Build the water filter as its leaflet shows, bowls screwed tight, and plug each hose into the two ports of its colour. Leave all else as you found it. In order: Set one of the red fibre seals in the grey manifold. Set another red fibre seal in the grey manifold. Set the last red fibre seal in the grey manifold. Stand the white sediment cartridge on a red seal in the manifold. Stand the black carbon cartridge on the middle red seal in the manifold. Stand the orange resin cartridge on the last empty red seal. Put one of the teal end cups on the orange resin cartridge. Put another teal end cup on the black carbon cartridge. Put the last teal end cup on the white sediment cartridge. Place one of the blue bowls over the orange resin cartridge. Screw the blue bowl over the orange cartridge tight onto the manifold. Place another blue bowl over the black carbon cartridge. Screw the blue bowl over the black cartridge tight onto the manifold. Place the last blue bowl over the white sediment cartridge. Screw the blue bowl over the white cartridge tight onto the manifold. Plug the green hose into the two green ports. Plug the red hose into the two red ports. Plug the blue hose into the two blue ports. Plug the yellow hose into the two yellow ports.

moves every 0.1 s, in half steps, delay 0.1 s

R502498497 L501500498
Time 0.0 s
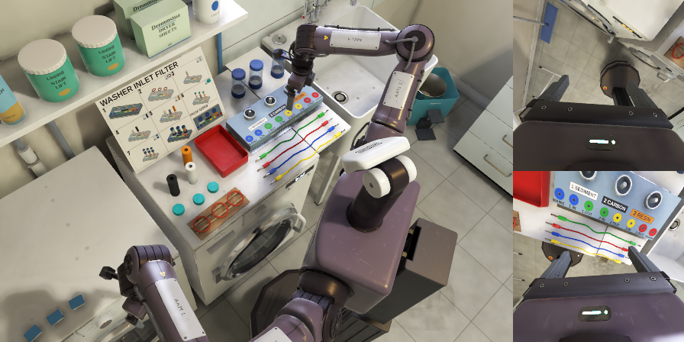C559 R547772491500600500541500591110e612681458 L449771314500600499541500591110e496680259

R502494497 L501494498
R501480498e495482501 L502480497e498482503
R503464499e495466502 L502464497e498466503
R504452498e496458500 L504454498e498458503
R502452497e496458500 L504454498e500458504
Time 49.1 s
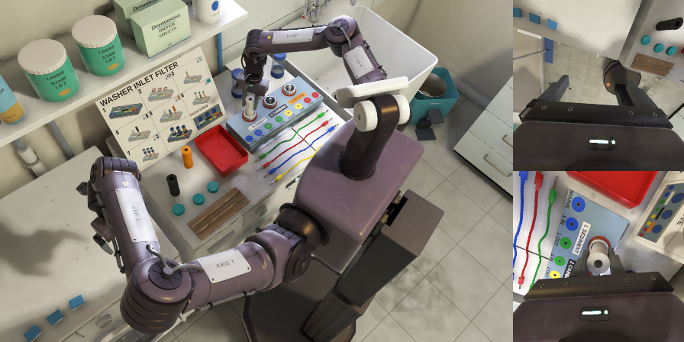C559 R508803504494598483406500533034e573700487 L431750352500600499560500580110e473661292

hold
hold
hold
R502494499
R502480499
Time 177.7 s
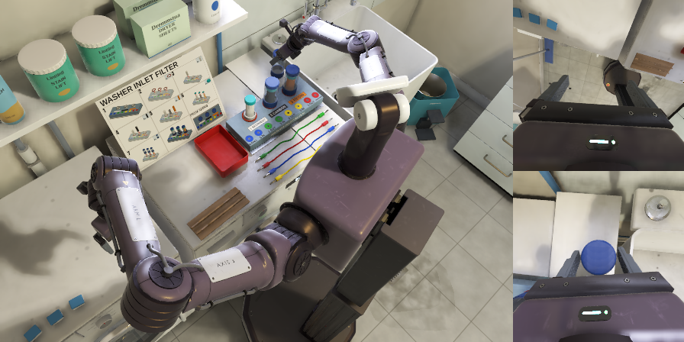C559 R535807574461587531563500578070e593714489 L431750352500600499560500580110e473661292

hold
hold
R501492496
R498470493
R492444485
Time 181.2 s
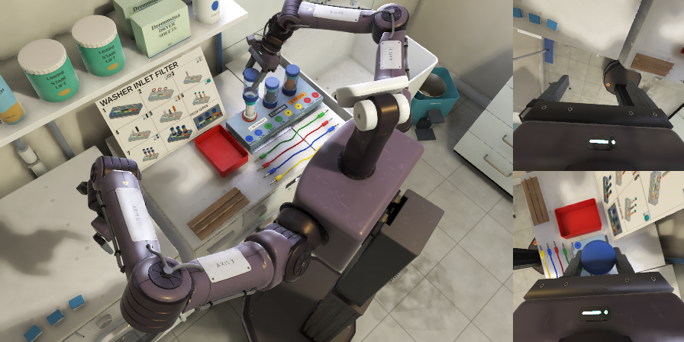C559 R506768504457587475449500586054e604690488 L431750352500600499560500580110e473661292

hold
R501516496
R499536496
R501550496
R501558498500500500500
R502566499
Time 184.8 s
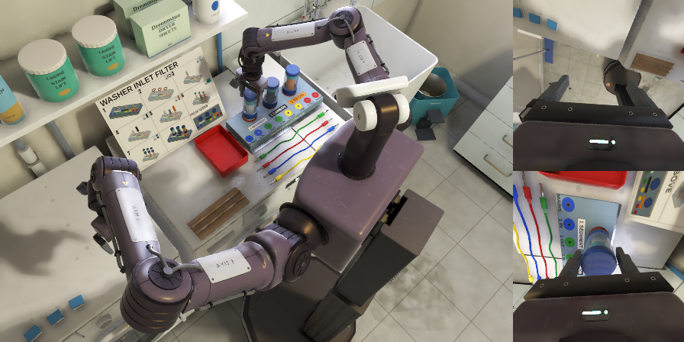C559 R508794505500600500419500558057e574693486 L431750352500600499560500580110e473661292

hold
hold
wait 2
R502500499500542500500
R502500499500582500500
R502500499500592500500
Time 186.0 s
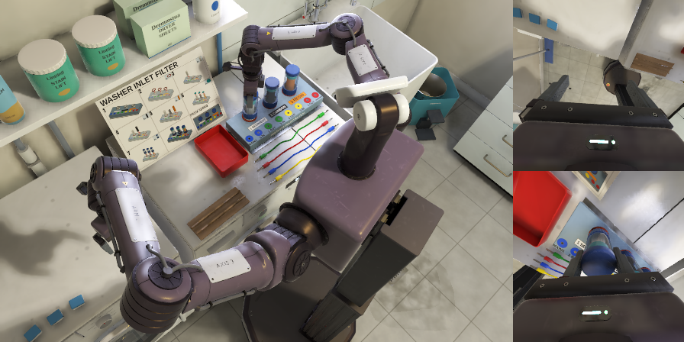C559 R508795505500600500515500599054e576699487 L431750352500600499560500580110e473661292

R502500499500594500500e496508501
R502500499502594501500e492498498
R502500499502594501500
R502500499500590500510
R502500499500568500509
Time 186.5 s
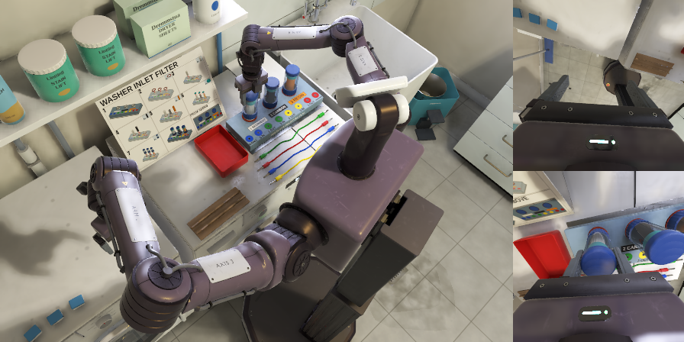C559 R508795505500600500587500550054e576701487 L431750352500600499560500580110e473661292

R502500499502542501500
R502498499500520500500
R501498498500506500500
R501498498
hold
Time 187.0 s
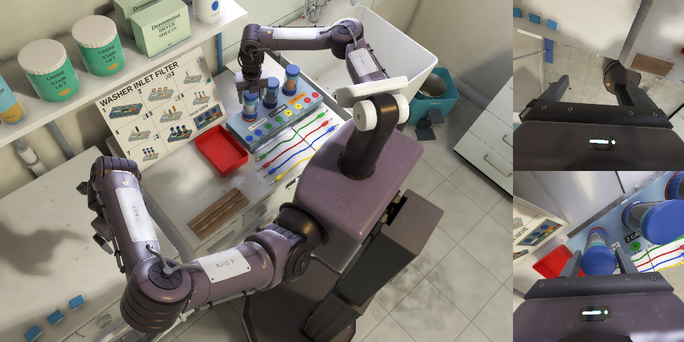C559 R508795505500600500597500524063e576703488 L431750352500600499560500580110e473661292

hold
hold
R502498499500454500500e488486497
R502498499500410500500
R502498499500394500500
R502500499500394500500
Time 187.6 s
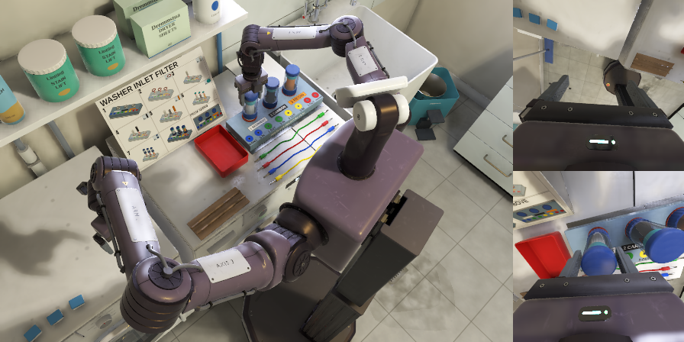C559 R508795505500600500578500563063e576701487 L431750352500600499560500580110e473661292

R502498499500394500500e488484497
R502498499500394500500
R502498499500394500500e487478494
R502500499500394500500
R502498501500394500500
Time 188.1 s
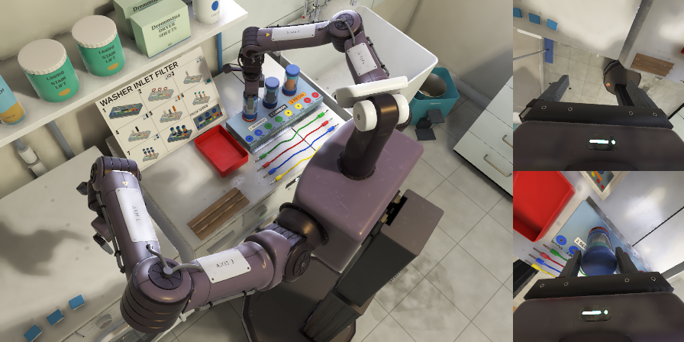C559 R508795505500600500487500599063e575696487 L431750352500600499560500580110e473661292

R502498499500394500500e490494497
R502498499500394500500
R502500499500394500500e494500498
R502498499499394502500e496506499
R502498499500392500500e494502498
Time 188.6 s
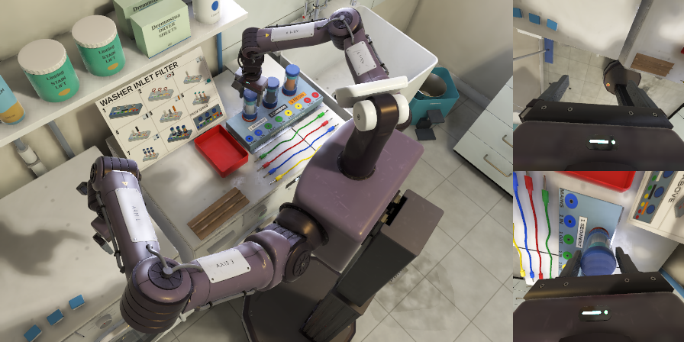C559 R508795505500600500409500541063e573693486 L431750352500600499560500580110e473661292

R502498499500392500500e494508500
R502500499500394500500
R504500499500394500500e492502498
R502498499500394500500
R502498499500394500500e492502498
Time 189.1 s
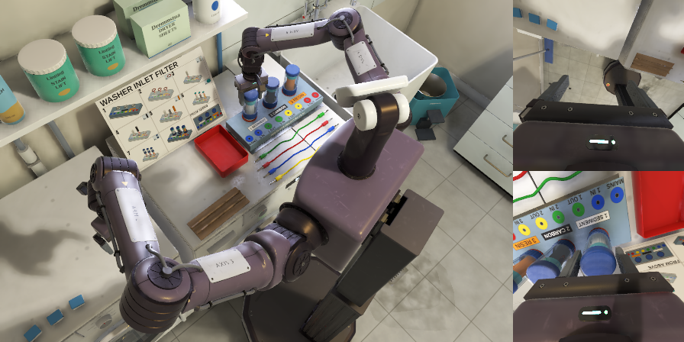C559 R508795505500600500417500444063e574694486 L431750352500600499560500580110e473661292

R501496498499394502500e494504498
R502500499500394500500e494502498
R502498499500392500500e492502498
R502498499500394500500
R502498501500394500500e494504498
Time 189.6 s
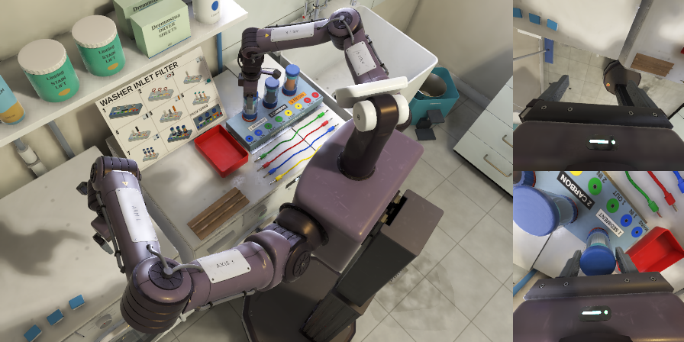C559 R508795505500600500504500400063e573693486 L431750352500600499560500580110e473661292

R502498499500394500500
R504500499500394500500e496508501
R502498499500392500500
R504500499500398500477
R502500499500426500500
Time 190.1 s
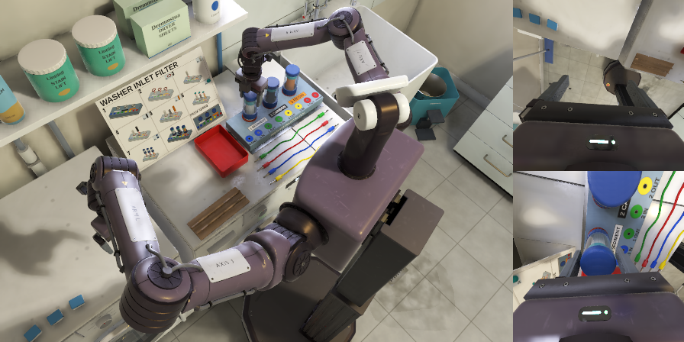C559 R508795505500600500587500451063e573693486 L431750352500600499560500580110e473661292

R502498499500456500500
R502498499500480500500
R502498501500494500500
hold
hold
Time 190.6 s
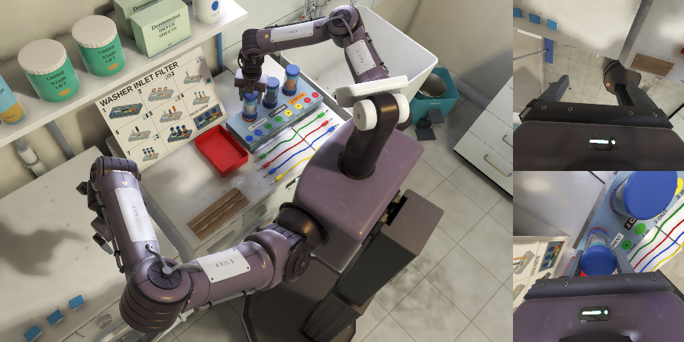C559 R508795505500600500598500479055e573691486 L431750352500600499560500580110e473661292

hold
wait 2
R502498499500546500500
R502498499500592500500
R502498499500606500500
R502498499500606500500
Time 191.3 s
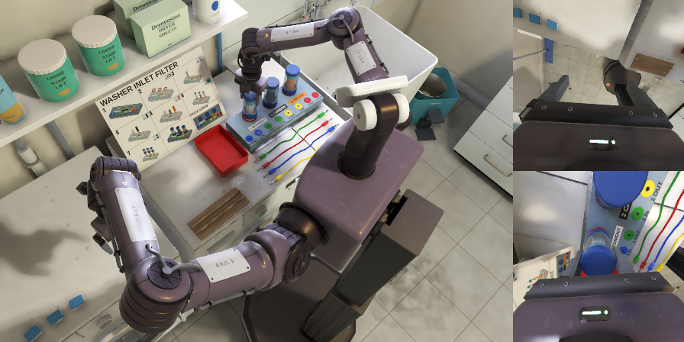C559 R508795505500600500579500439055e573693486 L431750352500600499560500580110e473661292

R502498499500606500500
R502498499500606500500
R502498499500606500500
R502498499500606500500e498514501
R502498499500608500500
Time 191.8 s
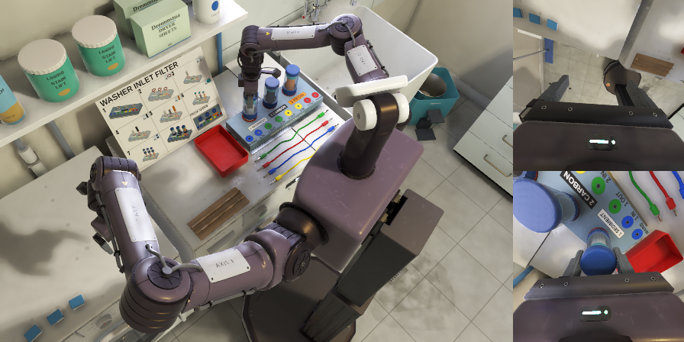C559 R508795505500600500490500401055e575699487 L431750352500600499560500580110e473661292

R503498497500608500500e496506501
R503498497500606500500
R503498497500606500500e496504501
R503498497500606500500e494500500
R503498497500606500500e492498498
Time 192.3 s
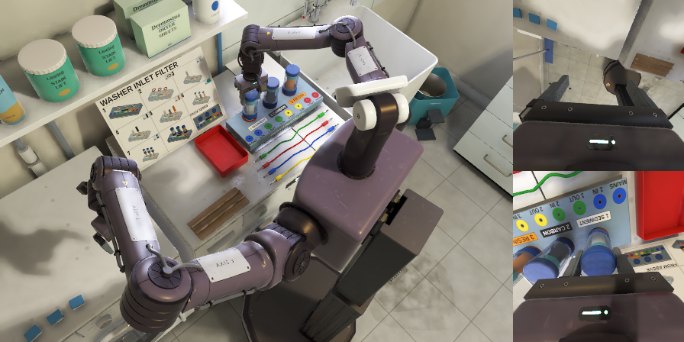C559 R508795505500600499410500457055e576701487 L431750352500600499560500580110e473661292

R503498497500606500500e492500498
R503498497500608500500
R501498496500608500500e492504498
R501498496500606500500
R501498496500606500500e492498500
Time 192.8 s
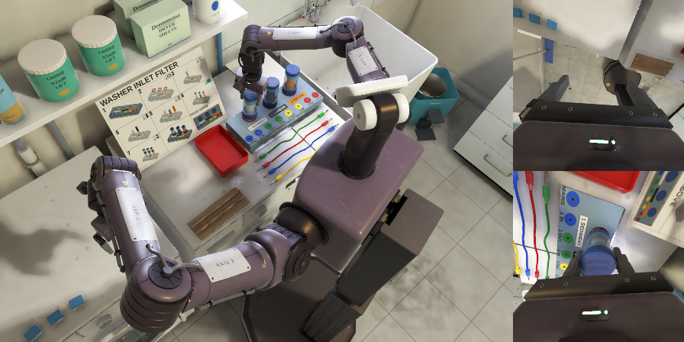C559 R508796505500600500416500554055e576702488 L431750352500600499560500580110e473661292

R501498498500606500500
R501498498500606500500e490498497
R501498498500608500500
R501498498500608500500e490500497 Le498498508
R501498498500606500500
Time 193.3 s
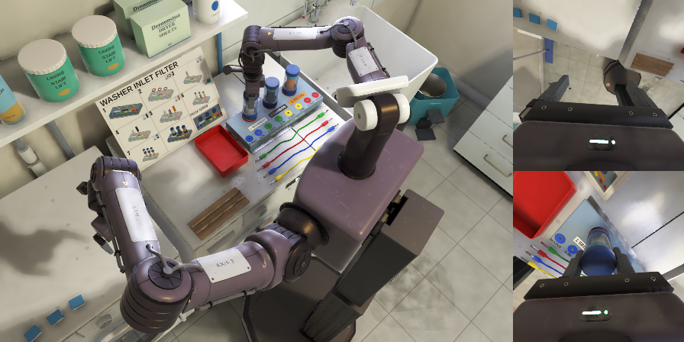C559 R508796505500600500502500600055e577702488 L431750352500600499560500580110e473661292

R501498498500606500500e488500497 Le498498506
R501498498500608500500e490496499
R501498498500608500500
R501498498500602500510
R502498501500576500508
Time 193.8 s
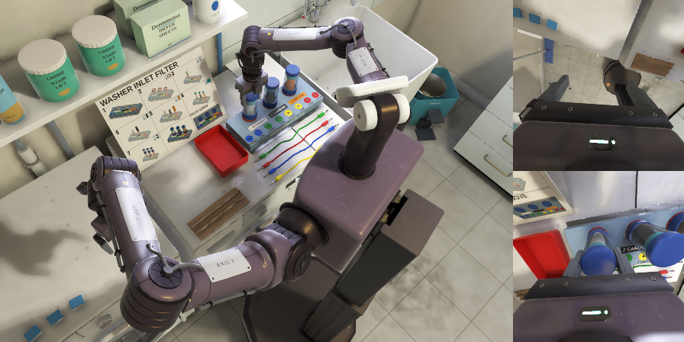C559 R508796505500600500586500551055e576702488 L431750352500600499560500580110e473661292

R502498501500546500500
R502498499500520500500
R503500497
R502498499500500500500
hold
hold
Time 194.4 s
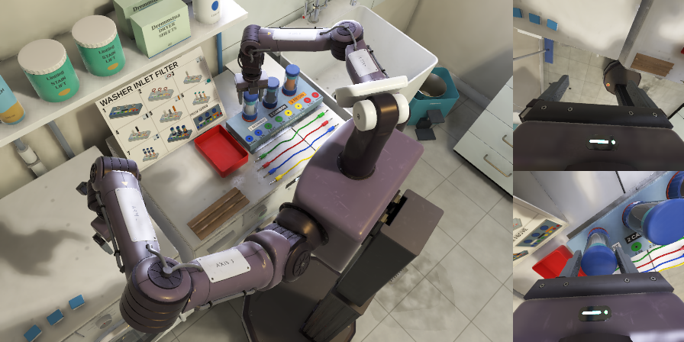C559 R508796505500600500597500523063e577705488 L431750352500600499560500580110e473661292

hold
R502498499500454500500e490490497
R502498499500410500500
R502498499500396500500
R502500499500394500500e487480496
R502500499500394500500
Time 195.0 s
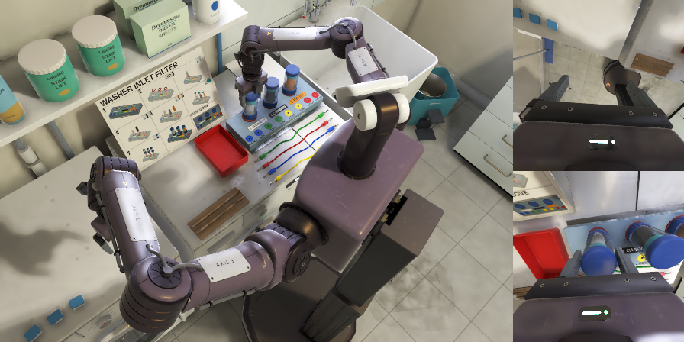C559 R508796505500600500572500570063e576702488 L431750352500600499560500580110e473661292

R502498499500394500500
R502498499500394500500
R502498499500394500500e483478493
R502498499500394500500
R502498499500394500500
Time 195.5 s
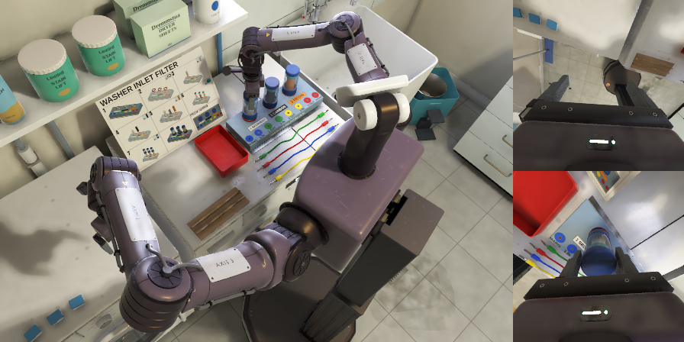C559 R508796505500600500478500598063e574696487 L431750352500600499560500580110e473661292

R502498499500394500500e490496497
R502500499500392500500e494508500
R502500499500394500500
R504500499500394500500e494504498
R502498499499394502500
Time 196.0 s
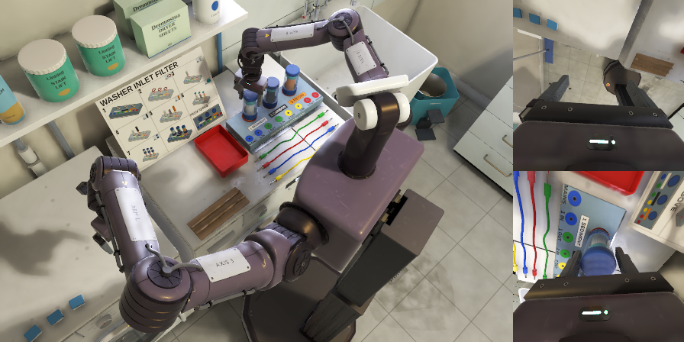C559 R508796505500600500405500533063e573694486 L431750352500600500560500580110e473660292

R502498499499394502500e494502498
R502496499502392501500
R504500499500394500500e492502498
R502498499500394500500e494508498
R502498499500394500500
